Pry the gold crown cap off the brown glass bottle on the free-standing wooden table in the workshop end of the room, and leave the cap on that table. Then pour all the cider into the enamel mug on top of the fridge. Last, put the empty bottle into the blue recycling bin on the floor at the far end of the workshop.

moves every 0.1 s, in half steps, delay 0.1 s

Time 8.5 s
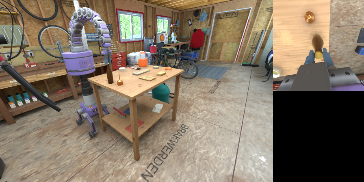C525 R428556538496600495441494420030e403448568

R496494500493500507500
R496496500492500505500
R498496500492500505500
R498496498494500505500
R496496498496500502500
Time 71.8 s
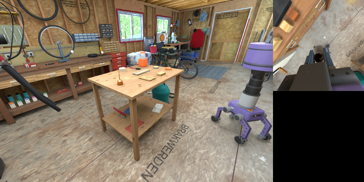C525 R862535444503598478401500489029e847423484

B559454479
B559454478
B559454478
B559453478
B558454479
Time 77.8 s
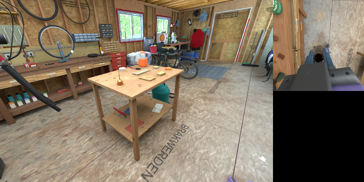C525 R610535205489598481415500553029e625423244

B575495476
B576494475
B576494475
B575494476
B575494476
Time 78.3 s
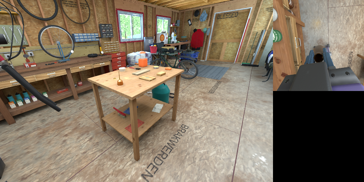C525 R576535178487598482420500560029e594423216

B575494475
B575494475
B574495476
B574495476
B573495476
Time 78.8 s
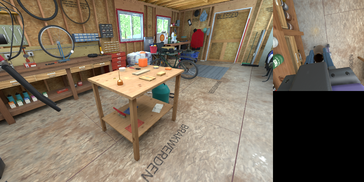C525 R539535156485598484426500568029e560422191

B572494477
B570494477
B569495478
B567495478
B566495479
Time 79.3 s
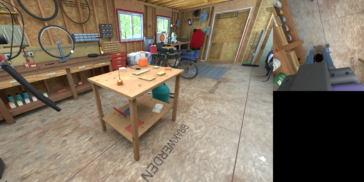C525 R502535137484598485433500574029e527422171

B564495479
B562496480
B560496480
B558496481
B555496482
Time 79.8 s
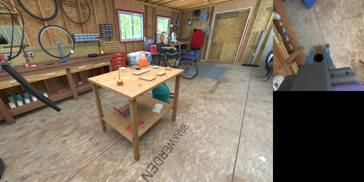C525 R468535124483598486439500579029e496422155

B553496483
B551496484
B548497484
B545497485
B542497486
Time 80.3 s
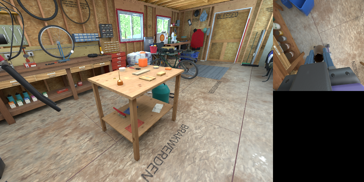C525 R440535115482598487444500583029e471422145

B539497487
B536498488
B533498490
B530498491
B526498491
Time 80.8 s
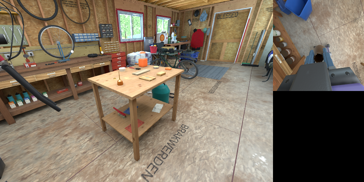C525 R419535110481598488448500585029e452422138

B523499492
B520499494
B517499495
B513499496
B509500497
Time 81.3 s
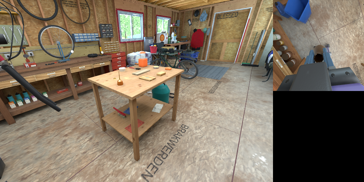C525 R408535107481598489450500586029e442422135

B505500498
hold
hold
hold
B504500501
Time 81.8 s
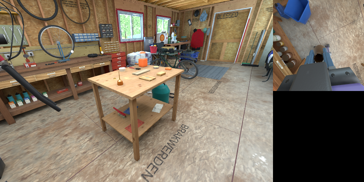C525 R406535107481598489450500587029e441422135

B511501503
B519503506
B526504508
B534505511
B541506513
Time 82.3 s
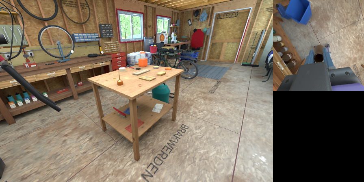C525 R399535099481598488448500586029e432423126

B547507515
B553508517
B558509518
B562509519
B565510521
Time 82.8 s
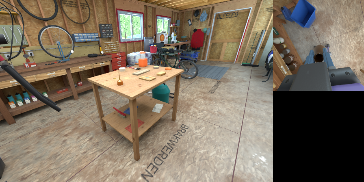C525 R382535074482598487443500582029e412423102

B568510522
B569511522
B570511522
B569511522
B568510521
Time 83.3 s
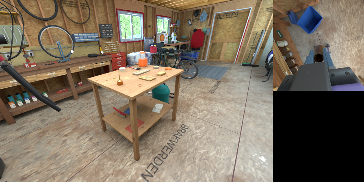C525 R361535039483598486436500577029e389422069

B565510521
B562509520
B558508518
B553508517
B547507515
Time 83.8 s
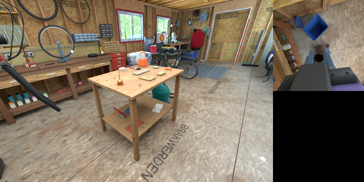C525 R344535006484598485431500572029e370422039

B541506513
B535505511
B527504509
B519503506
B511502503
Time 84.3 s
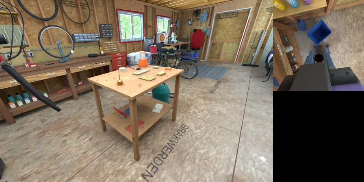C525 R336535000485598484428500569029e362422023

hold
hold
hold
hold
hold
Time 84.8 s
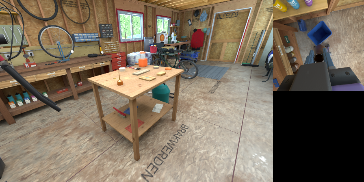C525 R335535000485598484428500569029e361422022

hold
hold
R500500502
R500506502e498510498
R500514504e500520500
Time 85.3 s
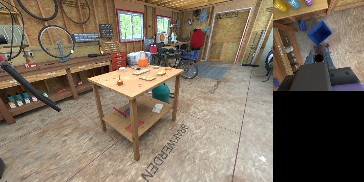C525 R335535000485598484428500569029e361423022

R502524504e500528502
R502532502e498536500
R502540502e498542496
R500546502e495548494
R500544502e498546496
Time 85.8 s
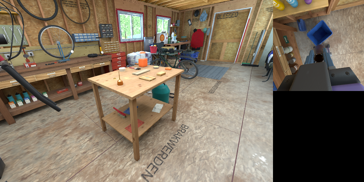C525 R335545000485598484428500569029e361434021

R500540502e498544498
R502536504e498542500
R502536504e500540500
R500534502e500540500
R500538502e498544498
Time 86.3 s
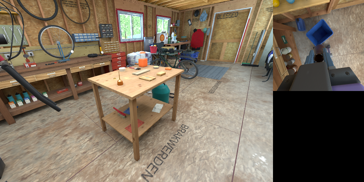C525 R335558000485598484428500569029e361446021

R502538502e498542500
R502536502e498540500
R500536502e498540498
R500536504e498540500
R500534504e500538502
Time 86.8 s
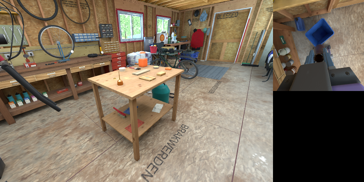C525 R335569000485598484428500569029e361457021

R500534502e500540500
R500538502e498542498
R502536502e498540500
R502534502e500538500
R500534502e500540500
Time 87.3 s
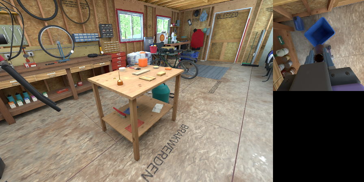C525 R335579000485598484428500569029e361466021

R500538502e498542500
R500538502e498542500
R500538502e498542498
R500536502e498540500
R502536504e500540500
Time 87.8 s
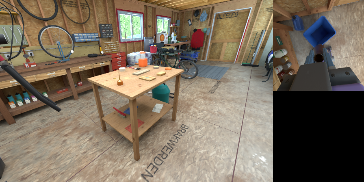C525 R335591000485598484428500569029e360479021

R502532504e500538502
R500526502e500534504
R500518500e500528504
R500510502e500518502
R500502502
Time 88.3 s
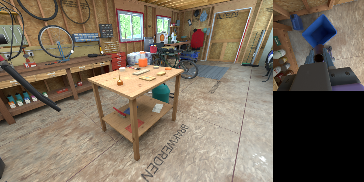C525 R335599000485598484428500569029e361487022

hold
hold
R502498502
hold
R500502500
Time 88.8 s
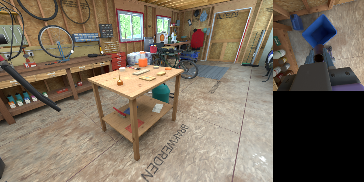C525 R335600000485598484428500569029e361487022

R496514496
R489534493
R483558488
R478580482
R476590478
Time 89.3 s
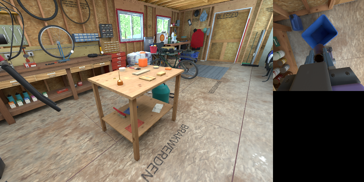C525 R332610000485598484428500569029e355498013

R476592478500502500500
R476592478500502500500
R474594476
R474592476
R476592478500500500500
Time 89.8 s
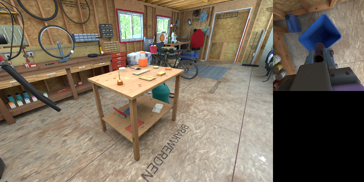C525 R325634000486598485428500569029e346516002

R480594482
R487596489
R493596495
R498598500
R502600504
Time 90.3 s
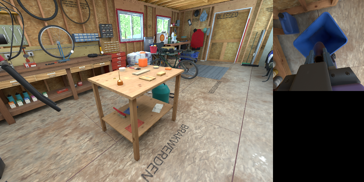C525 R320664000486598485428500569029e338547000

R502598504
R502598504
R500592504
R502568502
R504548500e496554504
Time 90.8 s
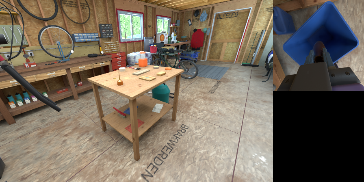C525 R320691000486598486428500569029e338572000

R504542504e490548499
R504544504
R500556504
R498580502
R500592502
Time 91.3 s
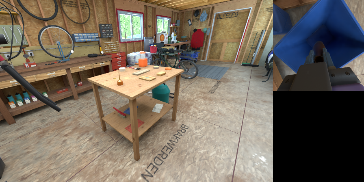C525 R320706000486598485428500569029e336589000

R502590502
R502578502
R502564502
R504544502
R502526500498500500521
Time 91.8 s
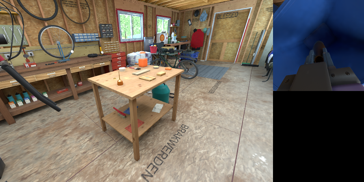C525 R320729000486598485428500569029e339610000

R502512502
R502504502
hold
hold
hold
